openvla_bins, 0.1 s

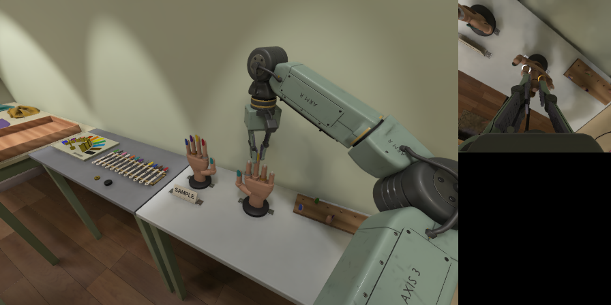R 87 5 534, 0 83 55, 99 -7 11, 14. Base. Camera 1320, 0 -84 -54

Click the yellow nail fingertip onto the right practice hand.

128 129 129 128 128 128 0 128 128 128
